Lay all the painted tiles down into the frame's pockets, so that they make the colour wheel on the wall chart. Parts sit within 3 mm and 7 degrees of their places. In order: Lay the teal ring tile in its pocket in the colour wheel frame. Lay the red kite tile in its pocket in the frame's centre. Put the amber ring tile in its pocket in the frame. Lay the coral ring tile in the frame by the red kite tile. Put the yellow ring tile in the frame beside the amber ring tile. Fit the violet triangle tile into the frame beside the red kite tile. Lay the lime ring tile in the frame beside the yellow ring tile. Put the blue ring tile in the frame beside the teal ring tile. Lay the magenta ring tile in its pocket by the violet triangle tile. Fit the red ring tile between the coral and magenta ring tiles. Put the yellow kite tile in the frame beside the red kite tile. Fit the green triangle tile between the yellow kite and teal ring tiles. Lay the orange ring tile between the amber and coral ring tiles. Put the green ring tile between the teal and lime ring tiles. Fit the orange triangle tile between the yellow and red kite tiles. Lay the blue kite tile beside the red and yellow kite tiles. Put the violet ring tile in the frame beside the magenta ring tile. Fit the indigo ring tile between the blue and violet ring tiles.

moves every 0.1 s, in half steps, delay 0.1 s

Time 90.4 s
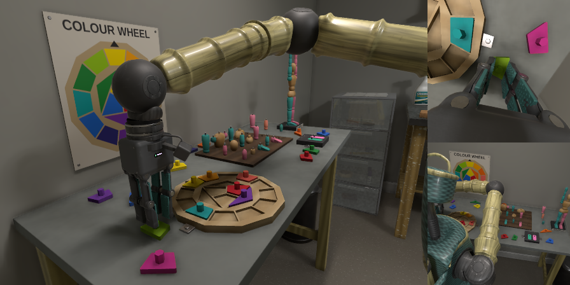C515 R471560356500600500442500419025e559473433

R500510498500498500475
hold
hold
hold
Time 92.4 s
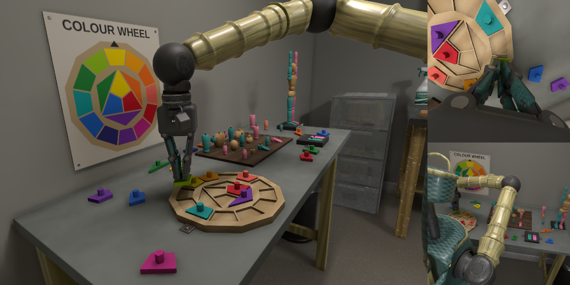C515 R481551387500600500400500504008e579457449

R501524506500506500500
R500520502
R500512500
R500504498
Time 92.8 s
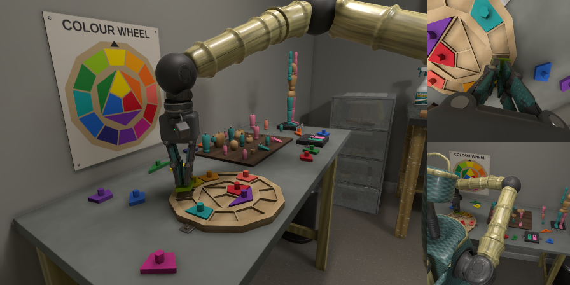C515 R482555389500600500400500509008e578459450

hold
hold
hold
R500508500
R500514498
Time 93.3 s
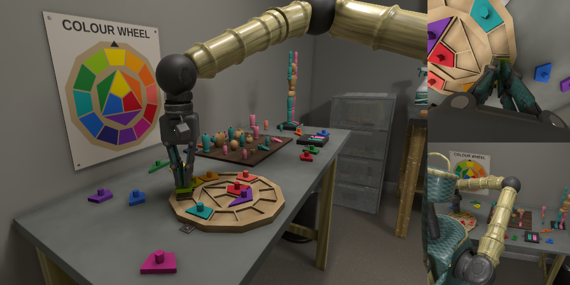C515 R482556389500600500400500509008e578459450

R500516498
R500514498
R500514500498500500500e497518505
R500512500
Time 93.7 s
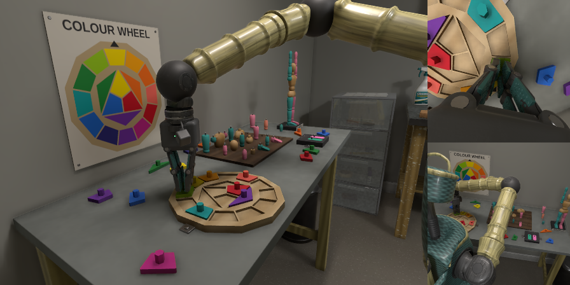C515 R482559388500600500400500509008e577460450

hold
hold
R500502500500500500514
hold
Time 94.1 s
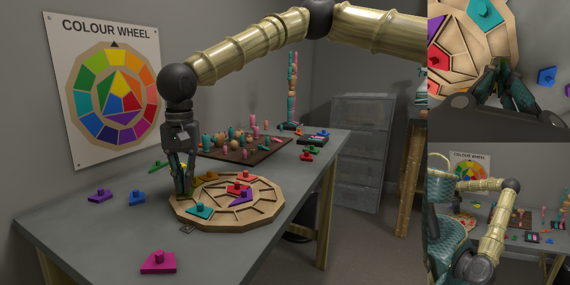C515 R482560388500600499400500509008e577462451

hold
hold
R500492500
R500478500
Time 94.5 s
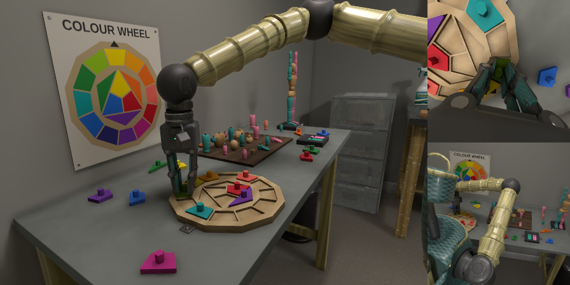C515 R482560389500600499400500509022e577462451

R494464499500504500500
R482456500500512500500
R463464499502524500528e485488478
R447482500500536500500
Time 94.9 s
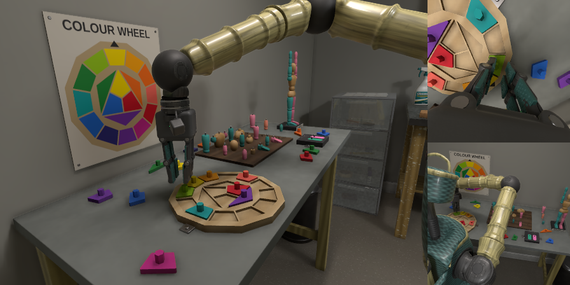C515 R479552389500600500401500515022e578458449

R430498500500544500500
R421502502500550500500
R424500500502548500500e454516450
R434500501502544500500
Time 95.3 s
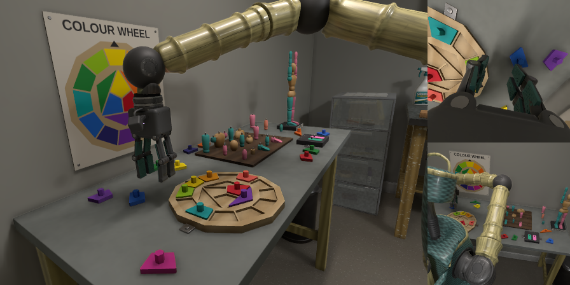C515 R463551389501600499412501548050e569459440

R447504500500534502500
R461508499500524502500
R477514501502516500500
R489520502
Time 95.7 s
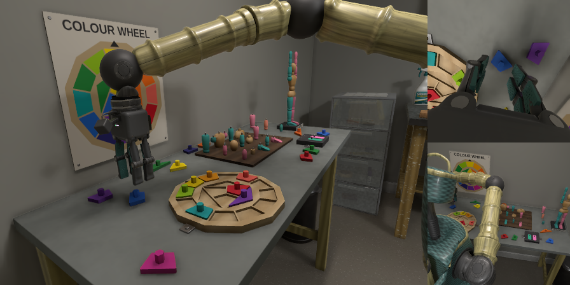C515 R453552389501600500426501567050e562463431

R496520499500502502500
R500514498
R500506500
R500502500
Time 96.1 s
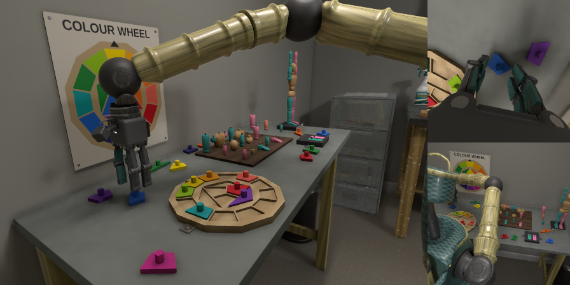C515 R452556389500600500427500569050e560465430

hold
hold
hold
R500510500500500500475
R500520500e495514503
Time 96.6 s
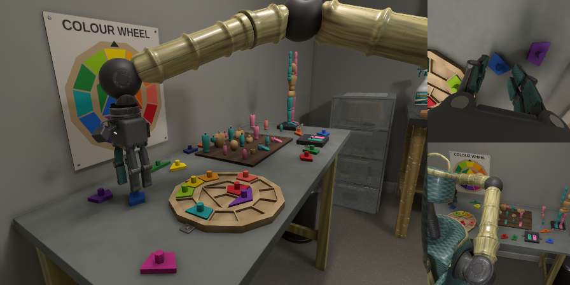C515 R452556389500600500427500569050e560465430

R500524500500498500500e495516503
R500522500e496514501
R500516498e496512501
R500510500500500500475
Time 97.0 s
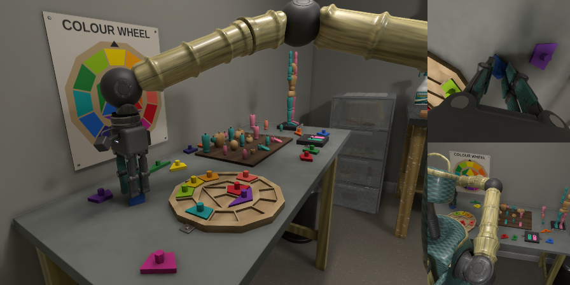C515 R452561389500600500427500568025e559468431

hold
hold
R500500498
R500498498
R500484500
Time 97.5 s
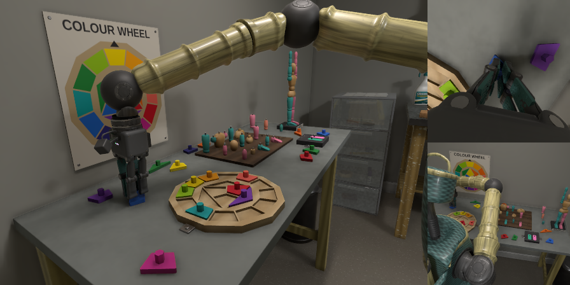C515 R452562389500600500427500568008e559469431

R502468499
R514458493500492500500
R530454485502480500500e521468513
R549456475500468500500e529466523
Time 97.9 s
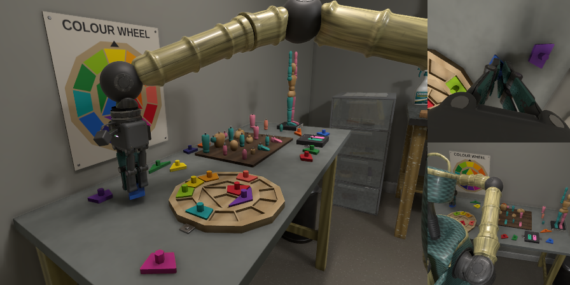C515 R453557388500600500425500566008e561465431

R568466467500458498500e534468529
R580482459500448498500e537474534
R587496455499442498500e537482536
R592500452499440498500e535486535
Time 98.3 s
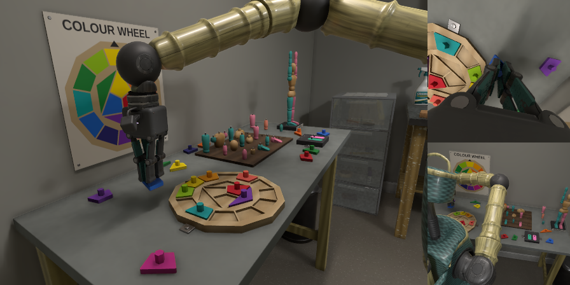C515 R467549381499600501408499540008e568457437

R592500452500440498500e531490532
R592500452500442498500e528494529
R589502453499442498500e526496527
R579500461499448498500e522498522
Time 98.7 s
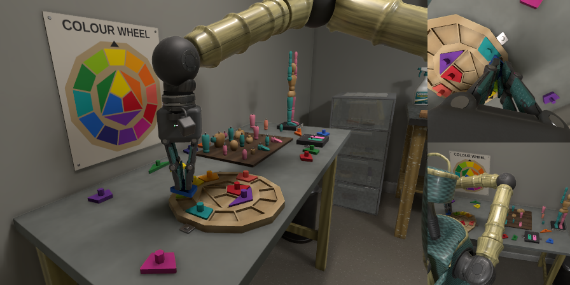C515 R487549370499600501400499496008e575454444

R568502467500456498500e515500516
R550508473500468498500
R531514481499478498500
R517520490498488500500
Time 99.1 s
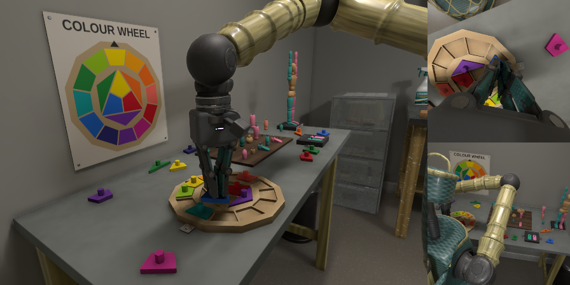C515 R503550362500600501408500461008e579454448

R509524498
R502520499500498500500
R499514498
hold
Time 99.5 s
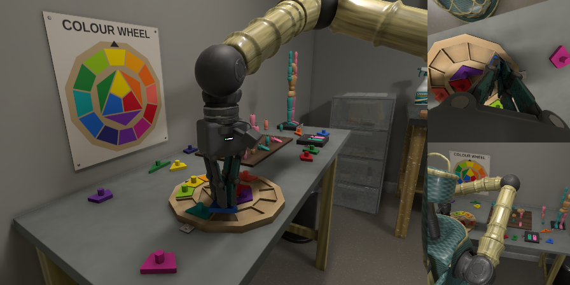C515 R504555362500600500409500458008e578455448

hold
R502500500
hold
hold
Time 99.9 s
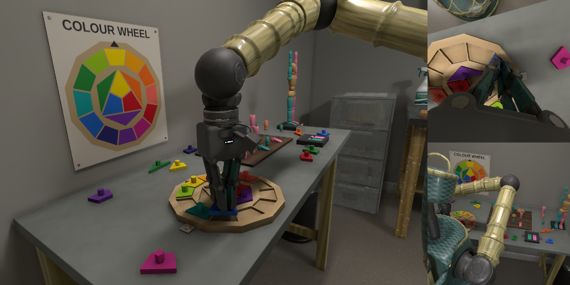C515 R504555362500600500409500458008e578456448

R500506500e497510503
R502514500
R502516500
R500514500
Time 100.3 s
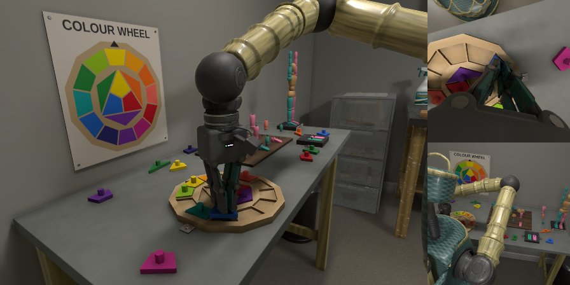C515 R505558362500600500409500458008e578457448

R500512500
R500512500
hold
hold
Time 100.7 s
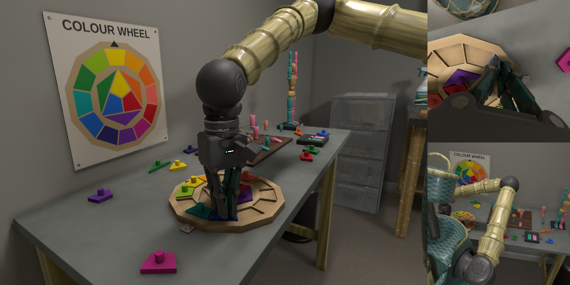C515 R504560362500600500409500458008e577458448

R500502500500500500514
hold
hold
hold
R500498498
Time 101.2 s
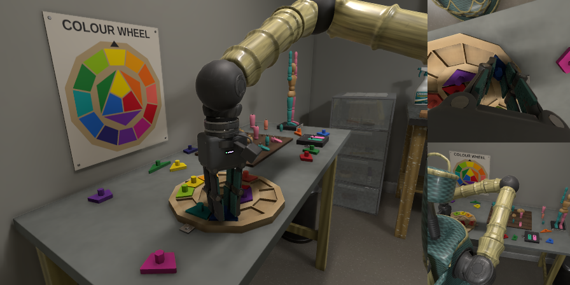C515 R504560362500600500409500458022e577458448

R500484498
R499470498500498500500e506490499
R492458492500490500500e503492497
R482458481500478500528e491496487
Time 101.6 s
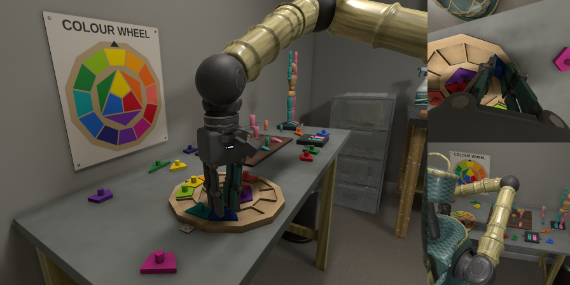C515 R504557361500600500410500457022e578457448

R469474466500462500500e473510477
R459494455500450498500e458524467
R451502447500440500500e450534459
R446500442500434500500e447536454
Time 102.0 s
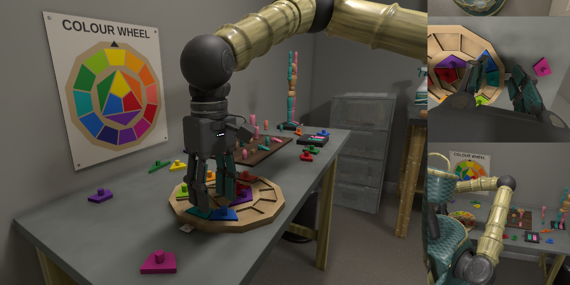C515 R497551353501600500429500430050e570461441

R445500439500432500500e446540450
R444500441500432502500e450540451
R451502447500438502500e458532453
R459500455500450502500e465522457
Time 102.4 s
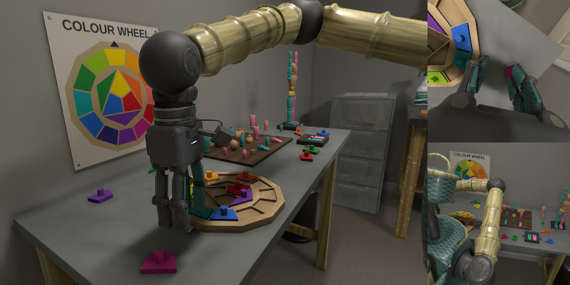C515 R486551342501600500467500406050e561467433

R471506466500464502500e474520469
R480512479500476502500e480522479
R490518489500486500500e489526493
R495520495500494500500e493532502
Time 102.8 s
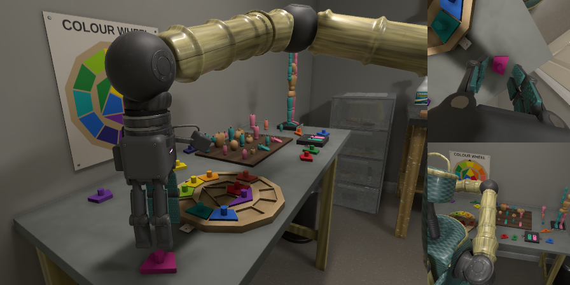C515 R479552334500600500496500400050e555472425

R499516498e494536507
R500510500e496530507
Re499518506
hold
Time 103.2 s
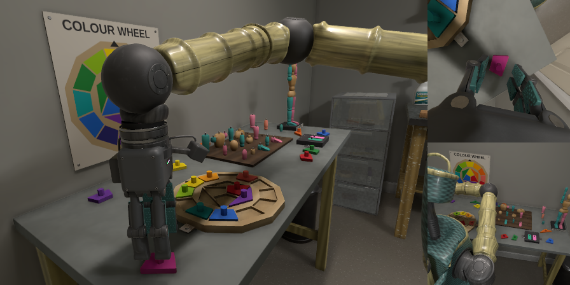C515 R478556333500600500499500400050e553480426

hold
R500510500500500500475
R500520500
R502524500
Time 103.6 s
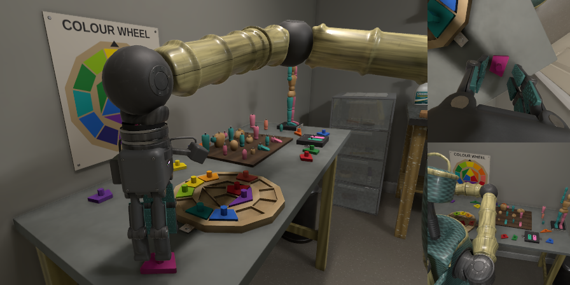C515 R478558333500600500499500400044e553481426

R502524500
R500518500
R498510500500500502475
R500504500
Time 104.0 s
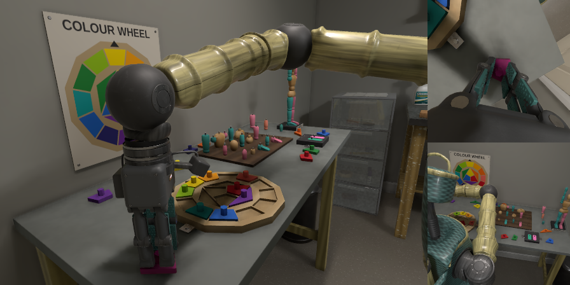C515 R478562333500600500499500400025e552482426

hold
hold
R500498500
R500484500e500498500
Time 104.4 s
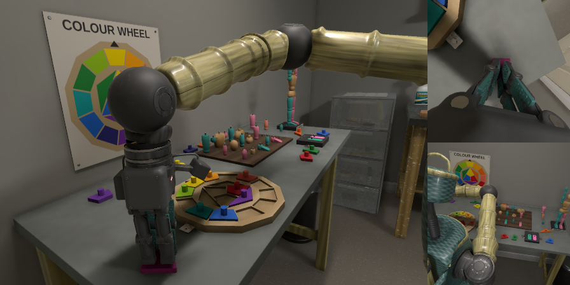C515 R478563333500600500499500400008e553482426

R500468500e502490500
R505458503500510500500e507478504
R510454509500524500500e511472507
R515458514500538500500e514470512
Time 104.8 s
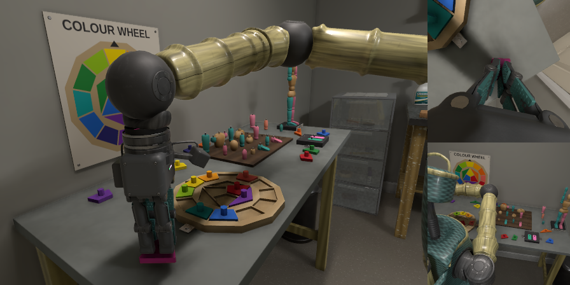C515 R479557334500600500496500400008e554480427

R520466519500552498500e519466517
R527482525500568498500e523470524
R530496530500578500500e526470527
R532500530500582500500e528466527
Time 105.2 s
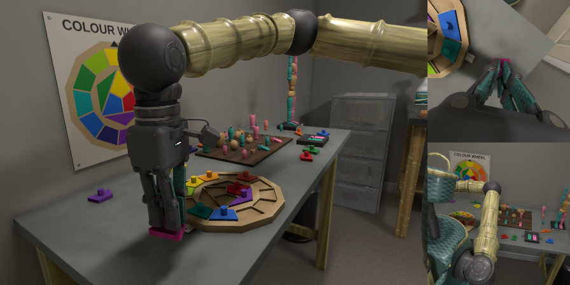C515 R483549338500600500458500409008e558473431

R532500530500584500500e529466525
R532498530500584500500e529464523
R534500531498584500500e530464522
R532498530500584500500e530462520
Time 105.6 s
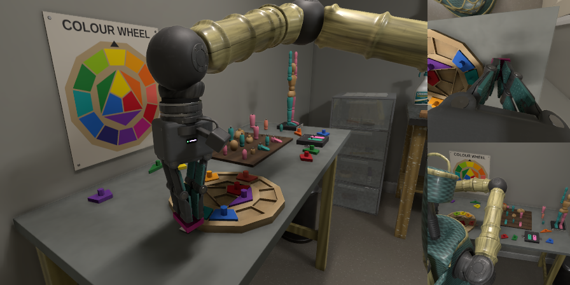C515 R490550345500600500412500453008e564465436

R532500530500582500500e529464515
R532500530500582500500e532460514
R532500530498584500500e532460512
R532498530498584500500e533458510
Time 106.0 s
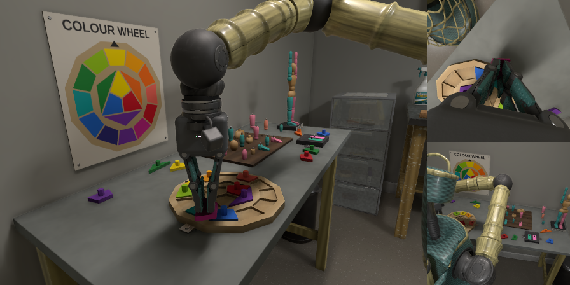C515 R497550352499600500401499515008e571457440

R532498528500582498500e531456507
R532500530500584498500e532456505
R532500530500584500500e534454502
R532500530500582500500e537452501
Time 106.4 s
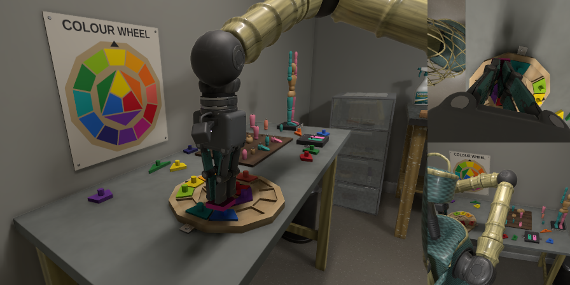C515 R504550358500600500430500571008e578447442

R532498530500582500500e535452498
R532500530500584500500e534450494
R532498530498584500500e535448490
R532498530500584500500e534448486
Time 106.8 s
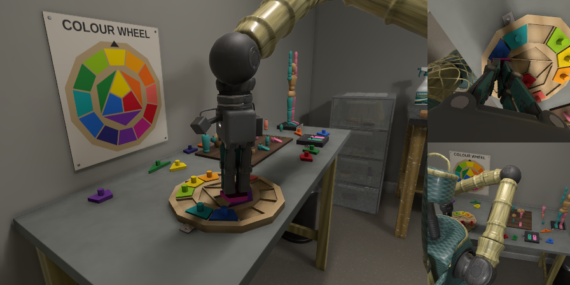C515 R511550365500600500487500599008e587436442

R532500530500582498500e533450481
R532500530500582500500e534450477
R532500530500584500500e535448475
R532498530500584500500e532448471
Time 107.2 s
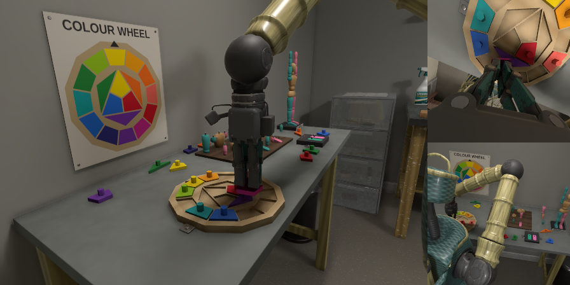C515 R519550372500600500549500587008e594424438

R532500528500582500500e531448466
R532500528500582500500e530450462
R532500530500582500500
R527498525500570500500
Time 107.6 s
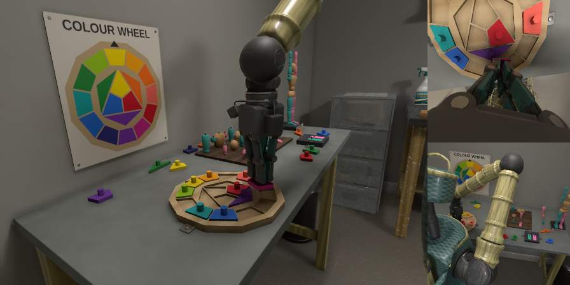C515 R526550379499600500591500541008e601413430

R520500519500554498500e515472471
R513506513500538498500
R510514509500524500500
R505520503500514500500
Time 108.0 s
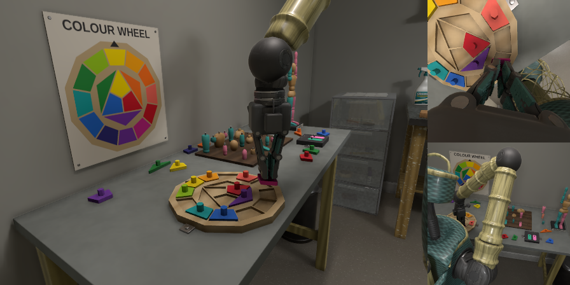C515 R530550384500600500600500498008e605406423

R503524503
R500520502500502500500
R500512500
R500504498
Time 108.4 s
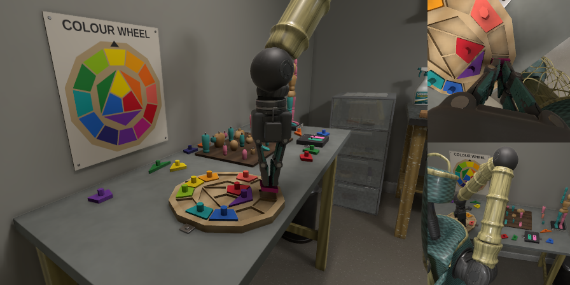C515 R531555385500600500600500491008e602406420

R500502500
hold
hold
R498506500
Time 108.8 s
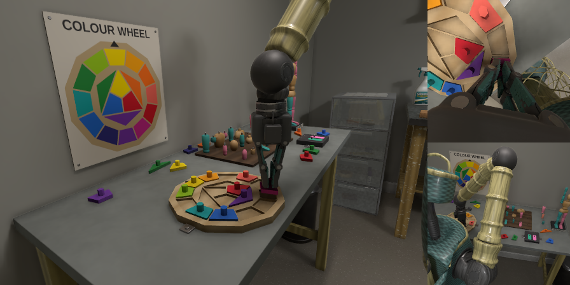C515 R531556384500600500600500491008e602406420

R498514500
R498516500498500500500e490510508
R500514500e491510510
R500512500e491506502
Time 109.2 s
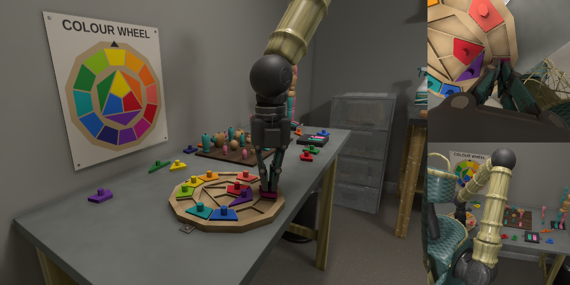C515 R531558384500600500600500491008e600408420

R500510498e492504498
R500506498
hold
hold
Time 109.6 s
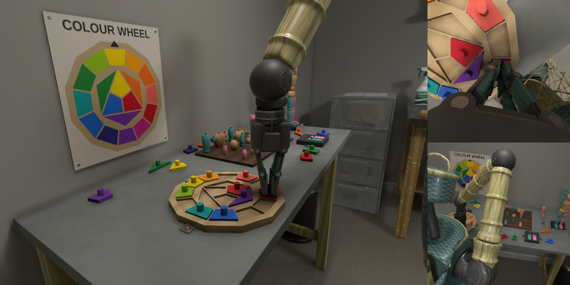C515 R531560384500600499600500491008e598409421

R500504500500500500514
hold
hold
hold
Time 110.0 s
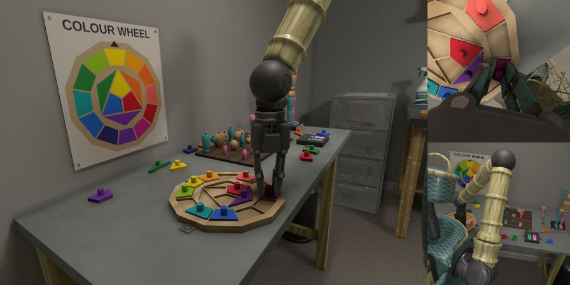C515 R531560384500600499600500491022e598409421

R500490500
R500476500
R504464507500498500500
R514456518500492500500e547486528
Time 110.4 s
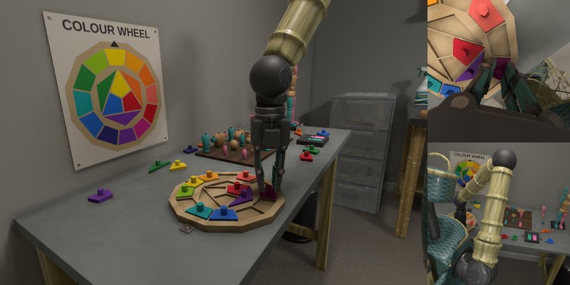C515 R531557385500600499600500492022e600408421

R525464535500486500528e555494544
R536484554500480500500e557502555
R543498568500474500500e560512566
R545500579500470500500e567518572
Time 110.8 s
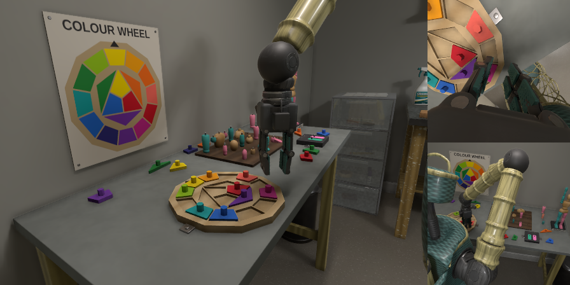C515 R537551394500600499600500504045e611406430

R545500587500468500500e571522573
R545500589502466499500e573526571
R545500589502466499500e578528568
R547500587502468500500e584528563
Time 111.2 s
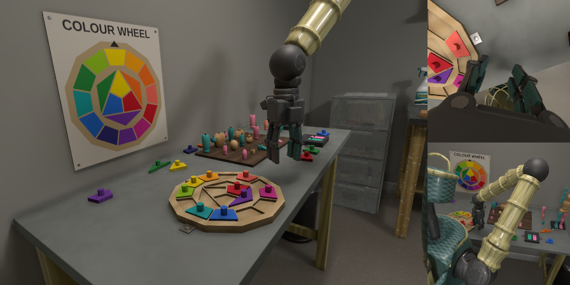C515 R547551413500600500596500529050e628411446

R553500587500468500500e589528556
R558500586500468498500e593530551
R561500582502468499500e596532546
R563498579502468500500e598530536
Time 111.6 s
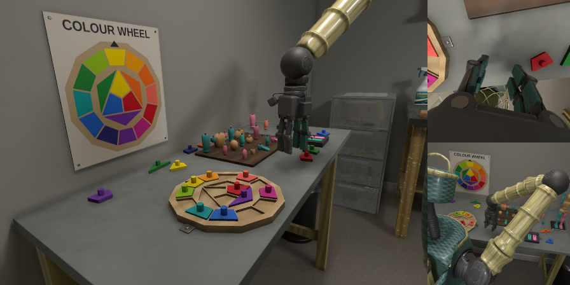C515 R560551433500600499586501552050e648418460

R561498570502470500500e594528529
R554498558502474499500e581526521
R543502545502480499500e560522514
R530508530500486498500
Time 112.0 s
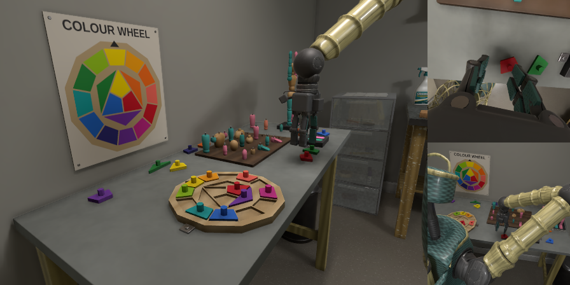C515 R573551447499600500572501569050e669425467

R520514519500492498500
R510518509502496499500
R503518503502498500500
R500512500
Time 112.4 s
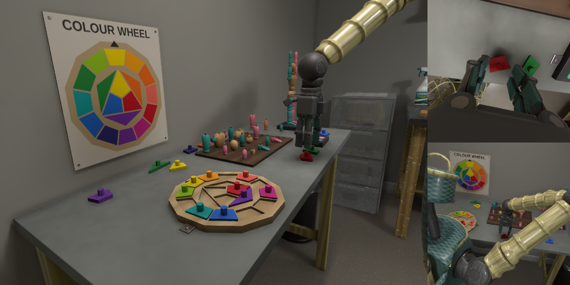C515 R577555451500600500568500573050e675428469

R500508500
R499504498
hold
hold
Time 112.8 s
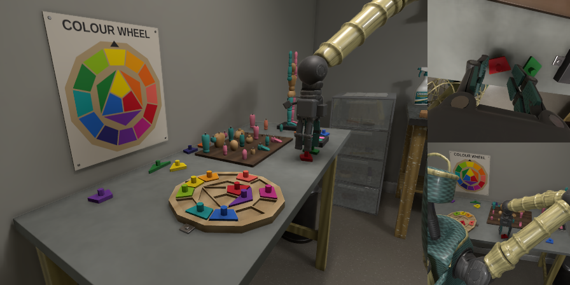C515 R577556451500600500568500573050e674429469

hold
R500508500500502500475
R498518500
R499524498e487512509
